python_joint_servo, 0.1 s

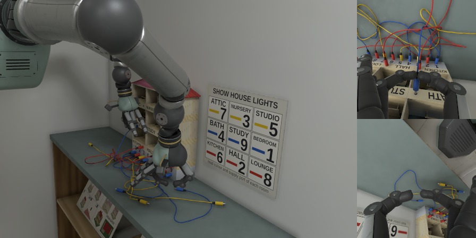R joints 75 94 -106 124 -49 -12 -18, 356 -405 131, 19 17 -97, -65 76 0, 12, tips 0 -16 129, 23 102 129, 0 14 131, -23 103 129. L joints 87 27 -107 101 -64 -11 66, 518 73 150, 12 -12 -99, 11 99 -11, 1, tips 0 11 129, 23 -90 139, 0 -7 131, -23 -89 139. Torso joints 873. Base. Camera -169 -1054 542, 62 74 -25, 77 -63 4
right.servo_j([1.317, 1.636, -1.845, 2.165, -0.853, -0.202, -0.308])
right.gripper.move(0.012)
right.move_thumb(0.000, -0.016, 0.129)
right.move_index(0.023, 0.102, 0.129)
right.move_middle(0.000, 0.014, 0.131)
right.move_ring(-0.023, 0.103, 0.129)
left.servo_j([1.524, 0.471, -1.866, 1.764, -1.111, -0.184, 1.158])
left.gripper.move(0.001)
left.move_thumb(0.000, 0.011, 0.129)
left.move_index(0.023, -0.090, 0.139)
left.move_middle(0.000, -0.007, 0.131)
left.move_ring(-0.023, -0.089, 0.139)
torso.move(0.873)
base.move(0.000, 0.000, 0.000)

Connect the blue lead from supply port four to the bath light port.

right.servo_j([1.317, 1.637, -1.845, 2.166, -0.853, -0.202, -0.308])
right.move_index(0.023, 0.102, 0.130)
left.servo_j([1.520, 0.464, -1.866, 1.739, -1.106, -0.183, 1.148])
left.gripper.move(0.000)
left.move_thumb(0.000, 0.009, 0.128)
left.move_index(0.023, -0.091, 0.138)
left.move_middle(0.000, -0.003, 0.129)
